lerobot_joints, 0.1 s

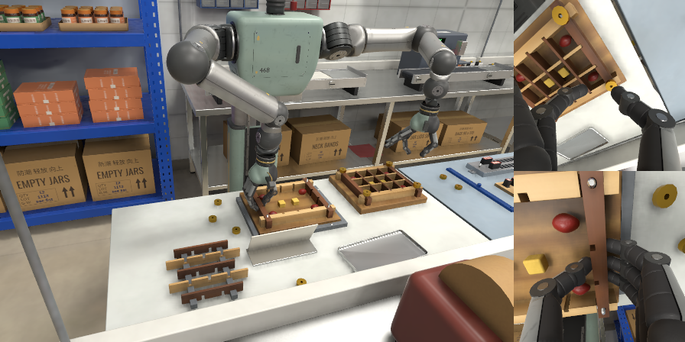R joints 96 23 -126 121 -64 -12 -86, 380 -138 54, 1 -9 -100, 0 -100 9, 13, tips 0 -16 144, 23 14 146, 0 15 146, -23 14 146. L joints 131 85 -136 120 -84 0 -5, 378 455 171, 0 0 -100, 62 78 0, 28, tips 0 24 145, 23 -101 131, 0 -22 147, -23 -103 129. Torso joints 782. Base. Camera 1252 -458 713, -81 29 -50, 31 95 4
{"right_j1.pos": 96.0, "right_j2.pos": 23.0, "right_j3.pos": -125.5, "right_j4.pos": 121.0, "right_j5.pos": -63.5, "right_j6.pos": -11.8, "right_j7.pos": -86.2, "right_grip.pos": 10, "right_thumb_x.pos": 0.0, "right_thumb_y.pos": -15.8, "right_thumb_z.pos": 143.9, "right_index_x.pos": 23.0, "right_index_y.pos": 14.4, "right_index_z.pos": 146.0, "right_middle_x.pos": 0.0, "right_middle_y.pos": 14.5, "right_middle_z.pos": 145.8, "right_ring_x.pos": -23.0, "right_ring_y.pos": 14.2, "right_ring_z.pos": 146.0, "left_j1.pos": 130.7, "left_j2.pos": 85.2, "left_j3.pos": -135.8, "left_j4.pos": 119.6, "left_j5.pos": -83.7, "left_j6.pos": 0.2, "left_j7.pos": -5.4, "left_grip.pos": 22, "left_thumb_x.pos": 0.0, "left_thumb_y.pos": 23.9, "left_thumb_z.pos": 144.5, "left_index_x.pos": 23.0, "left_index_y.pos": -100.7, "left_index_z.pos": 131.0, "left_middle_x.pos": 0.0, "left_middle_y.pos": -22.2, "left_middle_z.pos": 146.6, "left_ring_x.pos": -23.0, "left_ring_y.pos": -102.5, "left_ring_z.pos": 129.0, "t1.pos": 782.5, "forward.pos": 0.0, "left.pos": 0.0, "turn_left.pos": 0.0}

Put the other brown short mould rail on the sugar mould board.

{"right_j1.pos": 95.7, "right_j2.pos": 22.9, "right_j3.pos": -125.6, "right_j4.pos": 120.6, "right_j5.pos": -63.4, "right_j6.pos": -12.1, "right_j7.pos": -86.4, "right_grip.pos": 1, "right_thumb_x.pos": 0.0, "right_thumb_y.pos": -10.8, "right_thumb_z.pos": 141.9, "right_index_x.pos": 23.0, "right_index_y.pos": 11.5, "right_index_z.pos": 145.0, "right_middle_x.pos": 0.0, "right_middle_y.pos": 12.5, "right_middle_z.pos": 144.8, "right_ring_x.pos": -23.0, "right_ring_y.pos": 11.2, "right_ring_z.pos": 145.0, "left_j1.pos": 130.7, "left_j2.pos": 85.2, "left_j3.pos": -135.8, "left_j4.pos": 119.5, "left_j5.pos": -83.7, "left_j6.pos": 0.2, "left_j7.pos": -5.4, "left_grip.pos": 22, "left_thumb_x.pos": 0.0, "left_thumb_y.pos": 24.0, "left_thumb_z.pos": 144.5, "left_index_x.pos": 23.0, "left_index_y.pos": -103.3, "left_index_z.pos": 128.4, "left_middle_x.pos": 0.0, "left_middle_y.pos": -21.6, "left_middle_z.pos": 146.5, "left_ring_x.pos": -23.0, "left_ring_y.pos": -103.3, "left_ring_z.pos": 128.7, "t1.pos": 782.4, "forward.pos": 0.0, "left.pos": 0.0, "turn_left.pos": 0.0}
